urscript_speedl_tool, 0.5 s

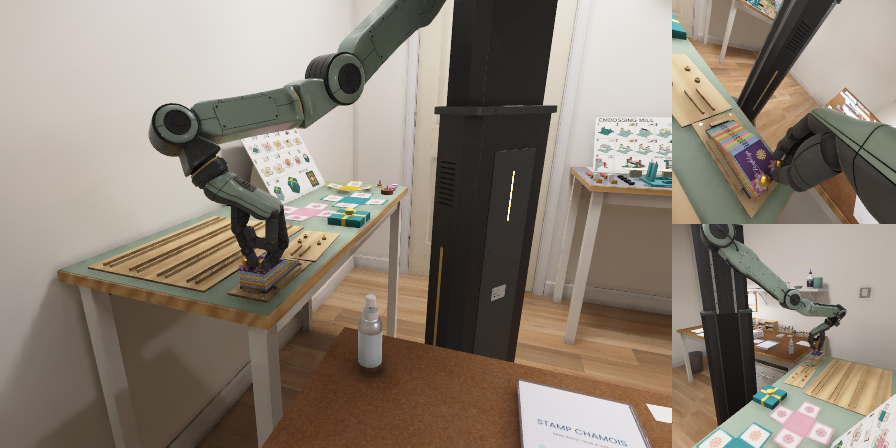R -142 268 660, 0 100 0, 100 0 -2, 7, tips 19 43 149, 31 69 151, 9 68 151, -13 48 80. Base. Camera 342, 0 30 95, 100 1 0

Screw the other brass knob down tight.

speedl(in_tool([0.003, 0.001, 0.000, 0.00, 0.00, 1.23]), a=5)
rq_move(255)
set_thumb([0.002, 0.013, -0.007])
set_index([-0.003, 0.000, -0.004])
set_middle([-0.002, -0.001, -0.005])
set_ring([0.000, 0.000, -0.010])
set_base([0.000, 0.000, 0.000])
